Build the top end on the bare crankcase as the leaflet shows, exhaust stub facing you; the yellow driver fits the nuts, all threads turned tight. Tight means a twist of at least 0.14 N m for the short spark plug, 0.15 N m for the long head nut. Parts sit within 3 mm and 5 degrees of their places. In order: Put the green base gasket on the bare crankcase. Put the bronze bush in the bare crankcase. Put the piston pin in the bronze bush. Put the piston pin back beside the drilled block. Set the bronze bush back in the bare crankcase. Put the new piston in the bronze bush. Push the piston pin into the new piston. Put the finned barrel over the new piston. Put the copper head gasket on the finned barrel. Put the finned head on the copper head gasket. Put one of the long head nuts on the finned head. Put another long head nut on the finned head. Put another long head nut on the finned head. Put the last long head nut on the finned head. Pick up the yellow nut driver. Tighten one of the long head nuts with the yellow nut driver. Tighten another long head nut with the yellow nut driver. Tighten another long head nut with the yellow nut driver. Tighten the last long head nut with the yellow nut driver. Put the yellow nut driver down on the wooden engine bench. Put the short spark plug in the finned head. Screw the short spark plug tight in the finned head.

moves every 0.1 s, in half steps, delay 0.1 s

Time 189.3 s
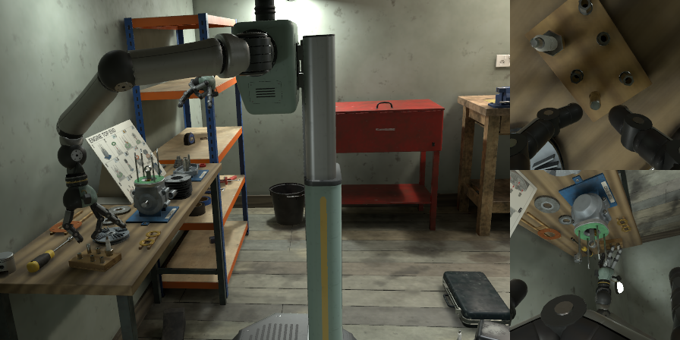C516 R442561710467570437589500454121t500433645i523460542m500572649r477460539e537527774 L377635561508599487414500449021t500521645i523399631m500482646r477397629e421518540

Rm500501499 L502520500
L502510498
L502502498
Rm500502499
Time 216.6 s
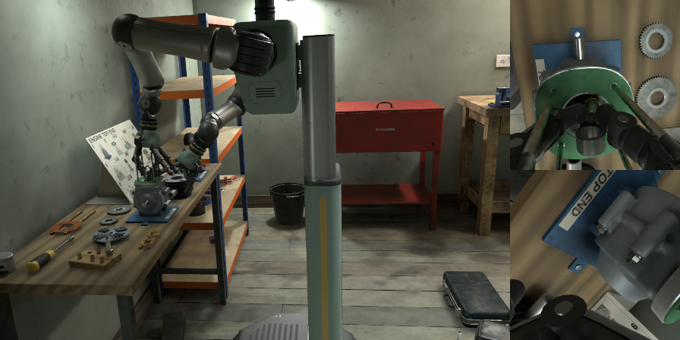C516 R424627657441580491441450437126t500431645i523460542m500602630r477460539e483568748 L404609641487598488404490525005t500509646i523396628m500487646r477396628e417493590

L500492498500500492500
L500492498498500491500
L500492498498500491500
L500494498
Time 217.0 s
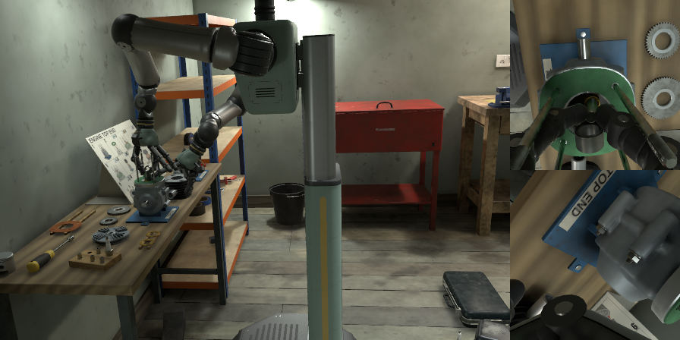C516 R424627657441580491441450437126t500431645i523460542m500602630r477460539e483568748 L404607640493599487403497525005t500509646i523396628m500487646r477396628e417493590

L500496498500500498500
hold
hold
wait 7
R500500498 L501498496501500504500
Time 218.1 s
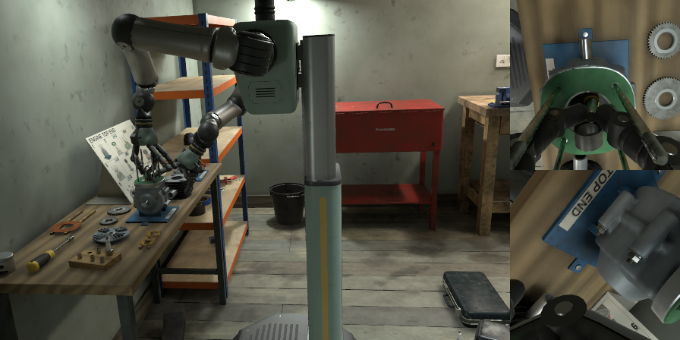C516 R424627657441580491441450437126t500431645i523460542m500602630r477460539e483568748 L404607640494599487403498525005t500509646i523396628m500487646r477396628e417493590

R497502495
R495502495
R495502497 L500498498
R495504497502498502500
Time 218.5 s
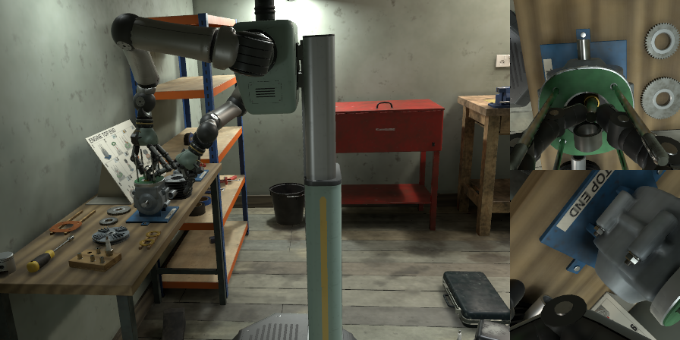C516 R422628657441580491441450437126t500431645i523460542m500602630r477460539e483569747 L403607640492599487403496525005t500509646i523396628m500487646r477396628e417492590

R495504495
R495502497
R497502497
R497502497
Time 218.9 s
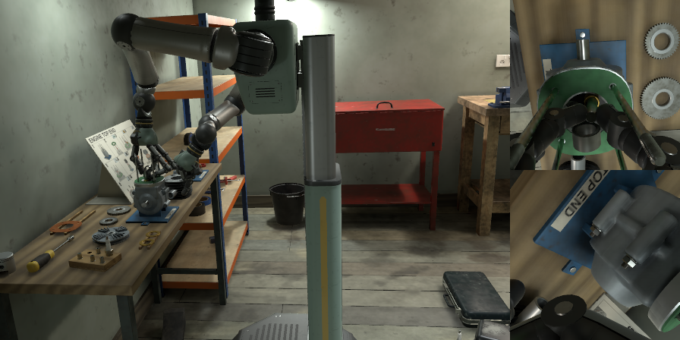C516 R421629657440580491442450436126t500431645i523460542m500602630r477460539e480568747 L403607640492599487403496525005t500509646i523396628m500487646r477396628e417493590

hold
hold
hold
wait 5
R502502498
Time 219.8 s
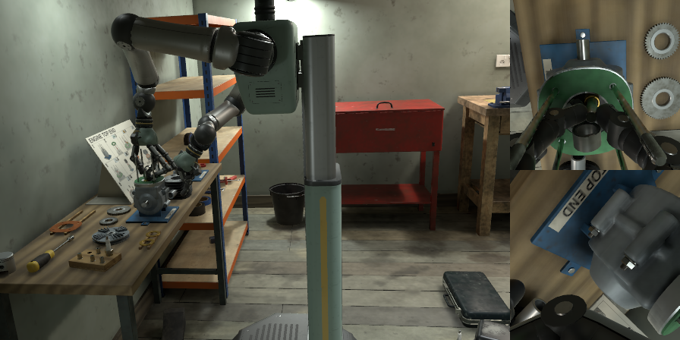C516 R420629656440580491442450436126t500431645i523460542m500602630r477460539e480568746 L403607640492599487403496525005t500509646i523396628m500487646r477396628e417492590

hold
R502502500
R502504498
R502504498
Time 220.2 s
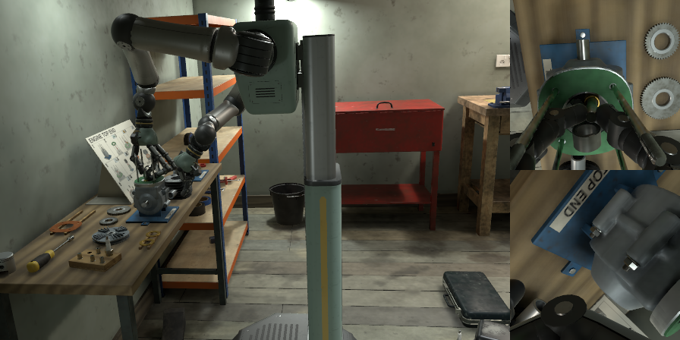C516 R420630657440580491442450436126t500431645i523460542m500602630r477460539e479567747 L403607640492599487403496525005t500509646i523396628m500487646r477396628e417492590

hold
hold
hold
hold
hold
R502500498
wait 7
R503500497
hold
hold
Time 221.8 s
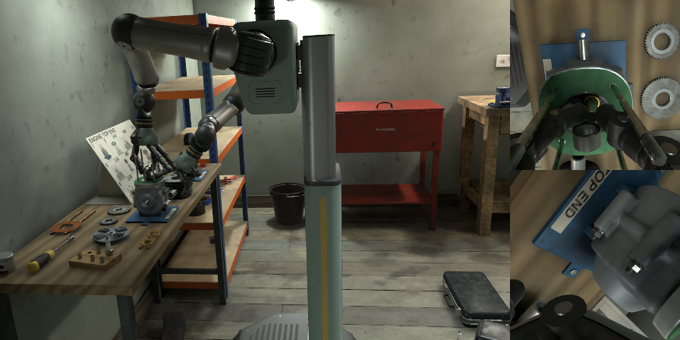C516 R420630656440580491442450436126t500431645i523460542m500602630r477460539e479567747 L403607640492599487403496525005t500509646i523396628m500487646r477396628e417492590

R502502498
hold
hold
hold
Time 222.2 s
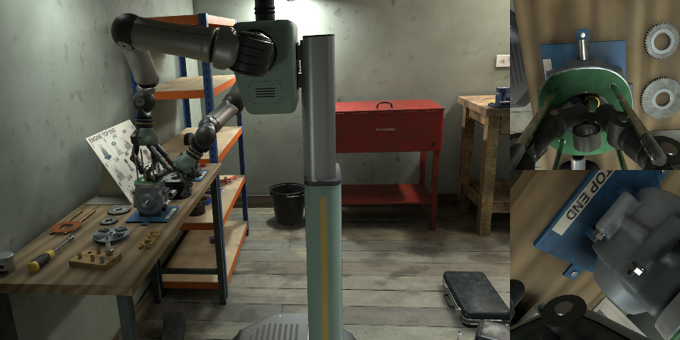C516 R420631656440580491442450436126t500431645i523460542m500602630r477460539e479567747 L403607640492599487403496525005t500509646i523396628m500487646r477396628e417492590

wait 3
R500500500
L505498497
hold
R500498498
R500498498
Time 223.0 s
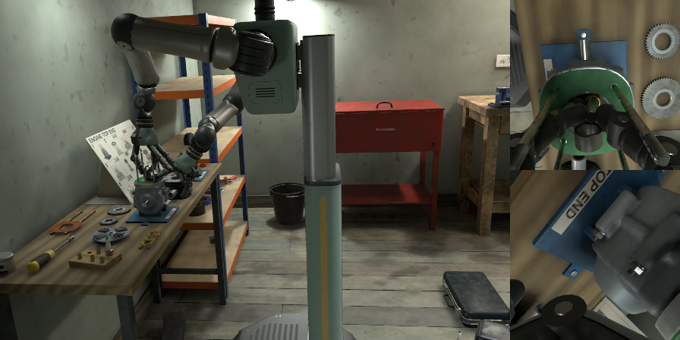C516 R420631657440580491442450436126t500431645i523460542m500602630r477460539e479567747 L403607640492599487403496525005t500509646i523396628m500487646r477396628e417492590

hold
Rm500501498
Rm500502498
hold
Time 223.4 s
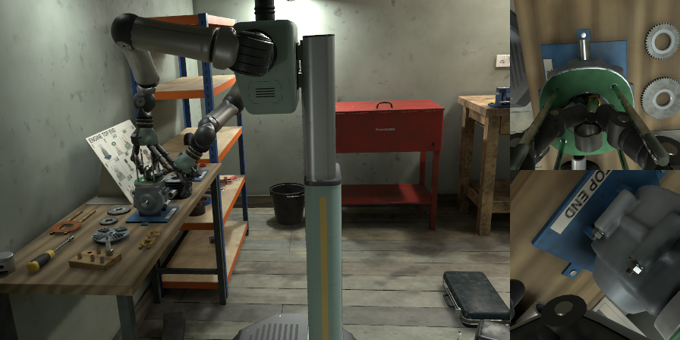C516 R420631657440580491442450436126t500431645i523460542m500602629r477460539e479567747 L403607640492599487403496525005t500509646i523396628m500487646r477396628e417492590

Rm500501499
Rm500499501
Rm500498503
L504498499
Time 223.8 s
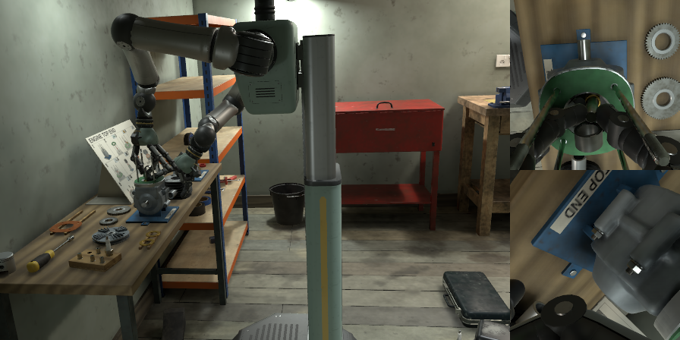C516 R420631657440580491442450436126t500431645i523460542m500603628r477460539e479567747 L403607640492599487403496525005t500509646i523396628m500487646r477396628e417492590

Rm500496504
Rm500500499
Rm500503498
hold
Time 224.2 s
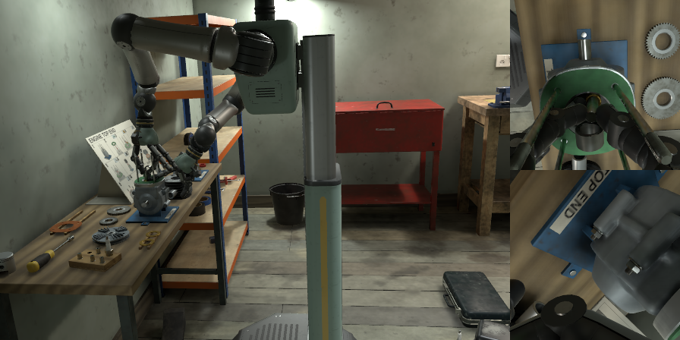C516 R420631657440580491442450436126t500431645i523460542m500602630r477460539e479567747 L404607640492599487403496525005t500509646i523396628m500487646r477396628e417492590

hold
Rm500502498
Rm500499500
Rm500498502
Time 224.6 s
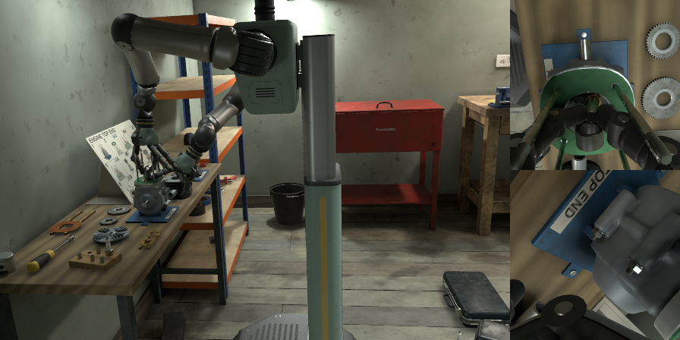C516 R420631657440580491442450436126t500431645i523460542m500604627r477460539e479567747 L404607640492599487403496525005t500509646i523396628m500487646r477396628e417492590

Rm500495504
Rm500498503
R502494498m500498503e502498498 L502492498
R502490498m500498502e502494498 L502488498
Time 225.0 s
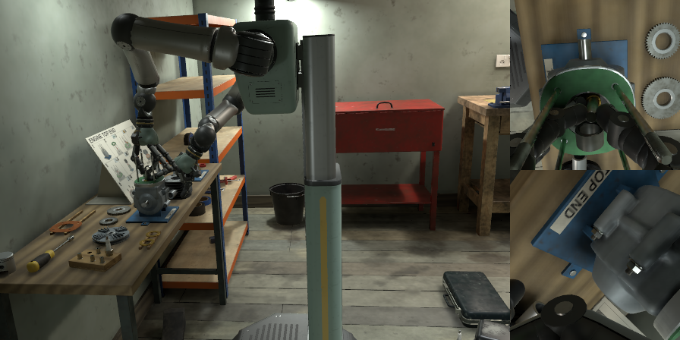C516 R420630657440580491442450436126t500431645i523460542m500602629r477460539e479566747 L404607640492599487403496525005t500509646i523396628m500487646r477396628e417492590

R502492498m500497503e503496497 L502490498
Rm500503498e503500497
Rm500503498
hold
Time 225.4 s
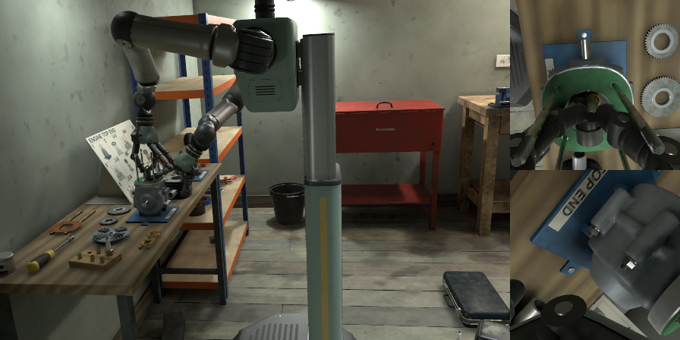C516 R420629657440580491442450436126t500431645i523460542m500601630r477460539e479565747 L404606640492599487403496525005t500509646i523396628m500487646r477396628e417491590

Rm500503498
hold
R504498499m500502497
R508496500m500502497
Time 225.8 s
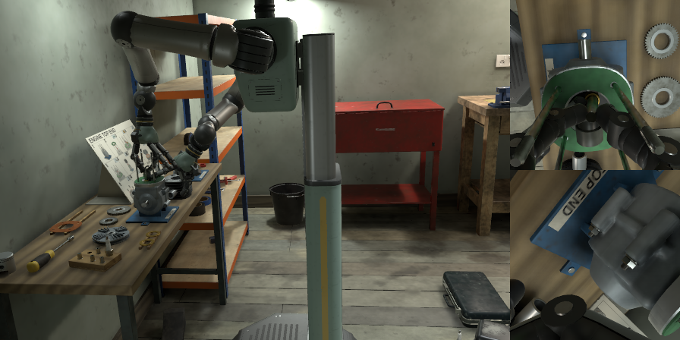C516 R420629657440580491442450436126t500431645i523460542m500603629r477460539e479565747 L404606640492599487403496525005t500509646i523396628m500487646r477396628e417491590

R516496502m500503497
R524494503498502498500m500503497
R531494507
R539494511500500500500
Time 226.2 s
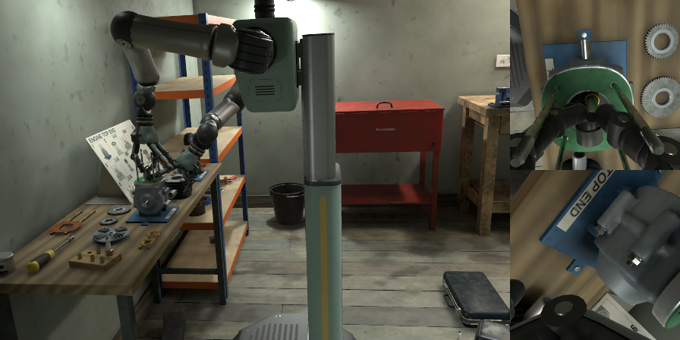C516 R425628658441581491441450437126t500431645i523460542m500603629r477460539e481565749 L404606640492599487403496525005t500509646i523396628m500487646r477396628e417491590

R540494513
R542498513e458446515
R536500512e455448510
R528500510e465462502
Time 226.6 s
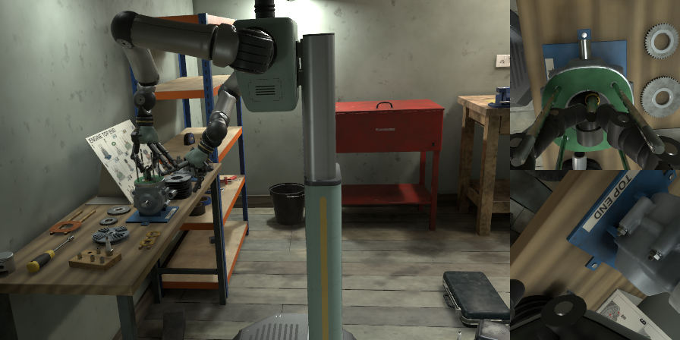C516 R432627661441580491442450436126t500431645i523460542m500602629r477460539e471553752 L404606640492599487403496525005t500509646i523396628m500487646r477396628e417491590

R521502505e485484501
R512502503e500496502
Re506504501
hold
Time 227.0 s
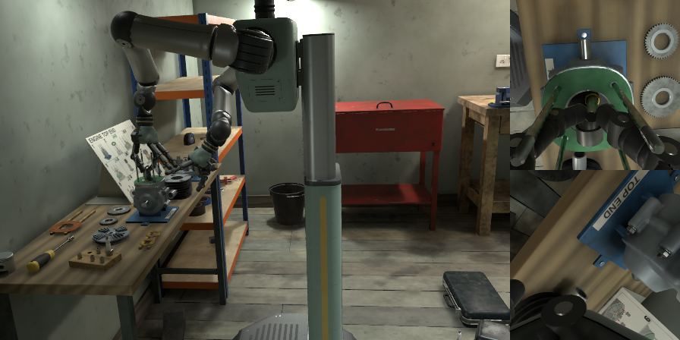C516 R434627662441580491442450436126t500431645i523460542m500602629r477460539e469550752 L404606640492599487403496525005t500509646i523396628m500487646r477396628e417491590

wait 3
L502500498
L502502498
L502504498
L502504498
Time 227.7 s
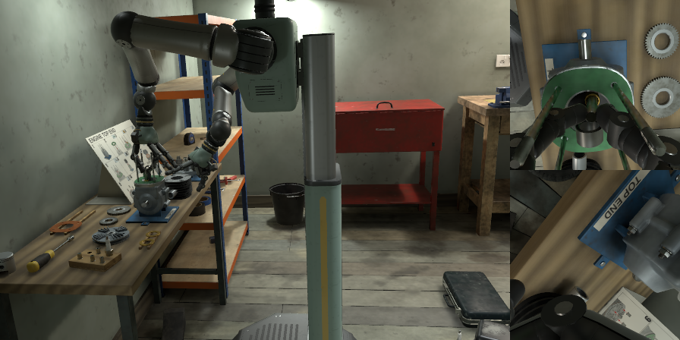C516 R434628662441580491441450436126t500431645i523460542m500602629r477460539e469550752 L404606640492599487403496525005t500509646i523396628m500487646r477396628e417491590

L502506498
L502506498
L502504498
L503502497500498500500
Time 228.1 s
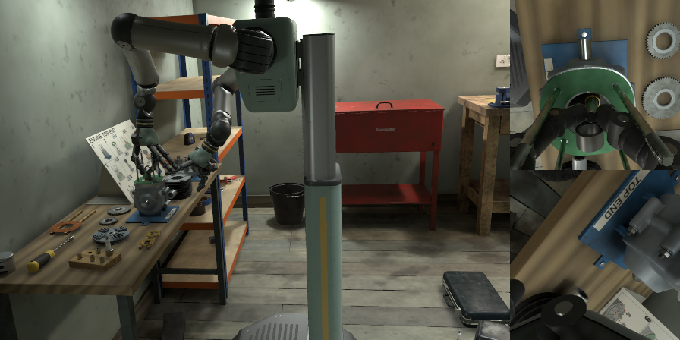C516 R434628662441580491441450436126t500431645i523460542m500602629r477460539e469550752 L404608640493599487403496525005t500509646i523396628m500487646r477396628e417492590

L505502497
L504502499
L502502498500498502500
hold
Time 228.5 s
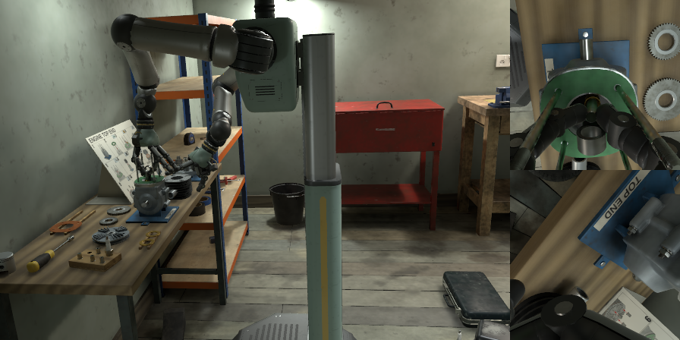C516 R434628662441580491441450436126t500431645i523460542m500602629r477460539e469550752 L404608640493599487403496524005t500509646i523396628m500487646r477396628e417493590

hold
hold
hold
Lt500509500m500501500
Lt500513500
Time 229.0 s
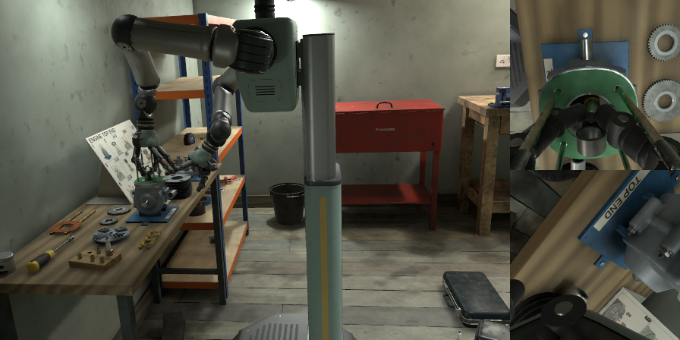C516 R434628662441580491441450436126t500431645i523460542m500603629r477460539e469550752 L404609640492599487403495523006t500511646i523396628m500487646r477396628e417493591

Lt500510498
Lt500511498
Lt500516499m500499500
L503500497t500519500
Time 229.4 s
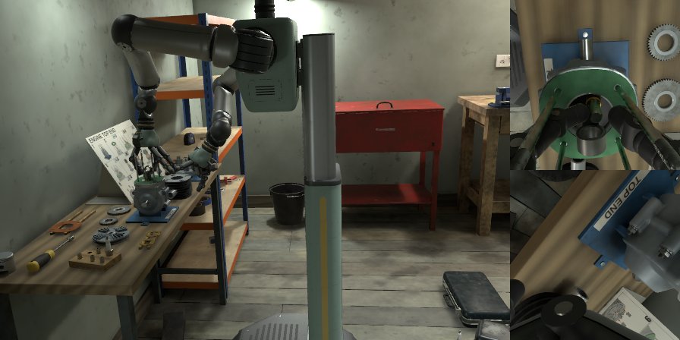C516 R434628662441580491441450436126t500431645i523460542m500603629r477460539e469550752 L404608640492599487403495523019t500524644i523396628m500487646r477396628e417493591

Lm500498501
hold
L502498498
hold
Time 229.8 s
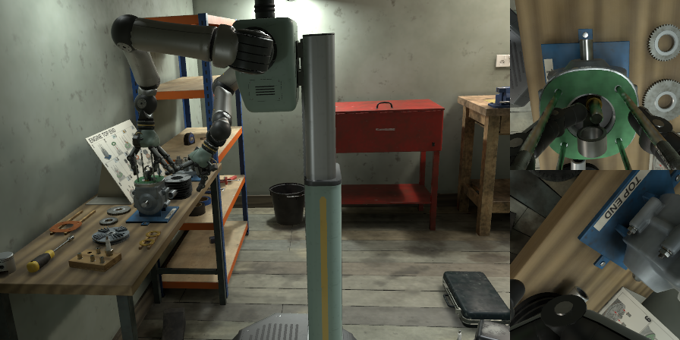C516 R434628662441580491441450436126t500431645i523460542m500603629r477460539e469550752 L404609640492599487403495523036t500539645i523396628m500485647r477396628e417493591

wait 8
L505500497502498502500
L507502497503496507500
L511504496505494513500
L513504495507492516500
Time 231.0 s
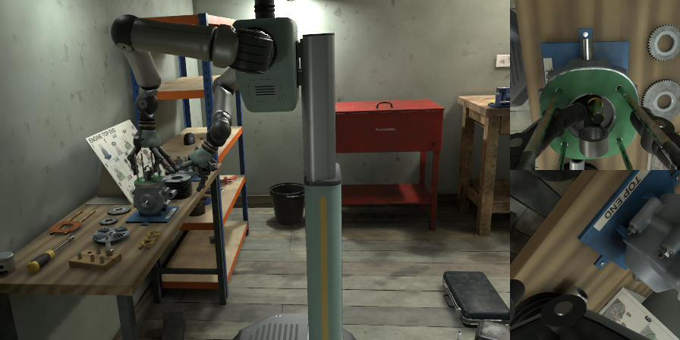C516 R434628662441580491441450436126t500431645i523460542m500603629r477460539e469550752 L405609640489599488403492521036t500539645i523396628m500485647r477396628e417493590

L515506495507492516500
L515506495505492515500
L513506497503492513500
L511504498504494511500
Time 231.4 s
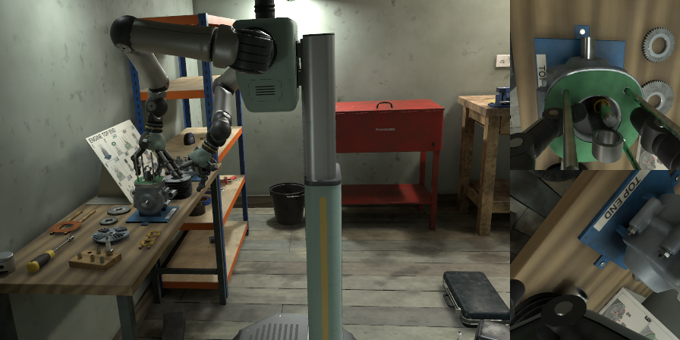C516 R434627662441580491441450436126t500431645i523460542m500603629r477460539e469550752 L408611640478597491403480515036t500539645i523396628m500485647r477396628e417494590

Le503496507
hold
hold
hold
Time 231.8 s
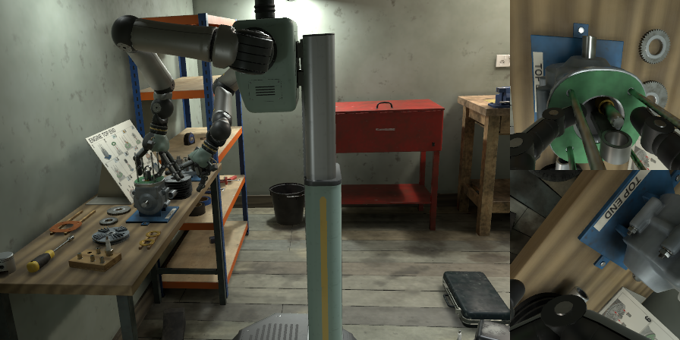C516 R434628662441580491441450436126t500431645i523460542m500603629r477460539e469550752 L408611640475596491404476513036t500539645i523396628m500485647r477396628e417494591

Lm500515494
hold
Lm500514493
Lm500508494
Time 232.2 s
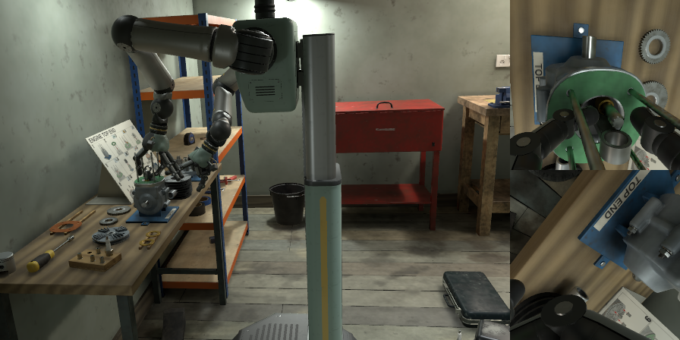C516 R434628662441580491441450436126t500431645i523460542m500603629r477460539e469550752 L408611640475596491404476513022t500539645i523396628m500499641r477396628e417494591

Lm500505496
hold
Rm500503497
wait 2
L501498496i500498498
L499498496
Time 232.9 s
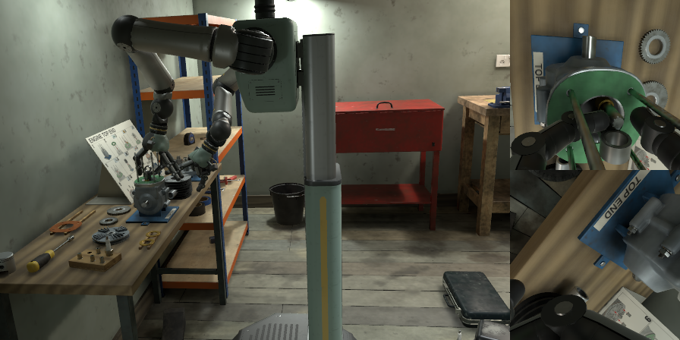C516 R434628662441580491441450436126t500431645i523460542m500604627r477460539e469550752 L408611640475596491404476513017t500539645i523396628m500504638r477396628e417494591

hold
Li500498498
Li500498498
Li500498498
Lt500492500
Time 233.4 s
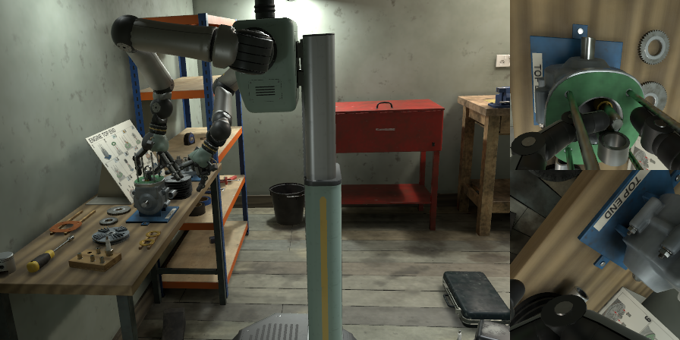C516 R434628662441580491441450436126t500431645i523460542m500605627r477460539e469550752 L408611640475596491404476513017t500539645i523394626m500504638r477396628e417494590

Lt500496502
Lt500496502
Lt500495502
Lt500494501
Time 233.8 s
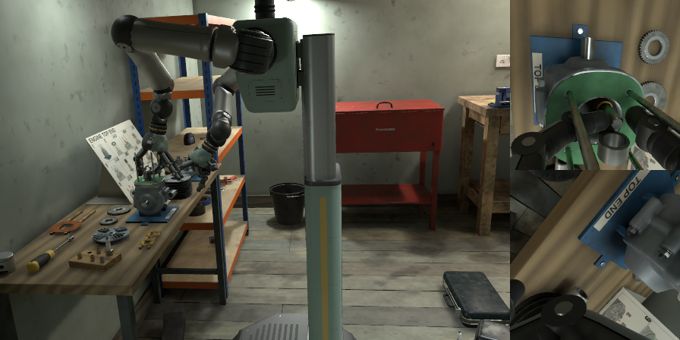C516 R434628662441580491441450436126t500431645i523460542m500605627r477460539e469550752 L408611640475596491404476513013t500534646i523394626m500504638r477396628e417494590

Lt500492500
Lt500492500
Lt500492499
Lt500491499
